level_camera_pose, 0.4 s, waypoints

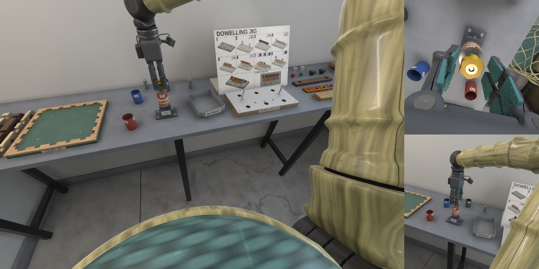R -167 288 547, 1 100 0, 30 0 -95, 49. Camera 453, 0 74 68, 100 0 0
R458572387501600500530500405049

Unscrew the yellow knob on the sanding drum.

R458572387500600500529500404031
